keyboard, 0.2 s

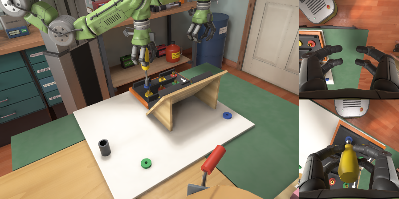R -45 381 786, 0 100 0, 49 0 87, 15, tips 19 -16 130, 18 16 131, -18 14 131, -18 -15 131. L 220 373 970, 0 100 0, 86 0 51, 30, tips 18 23 131, 18 -23 131, -18 -22 130, -18 23 131. Base. Camera 529, -4 59 81, 100 7 0

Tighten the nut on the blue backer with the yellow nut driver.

R> e22 x15 thumb 0 -1 1 ring 0 -1 1
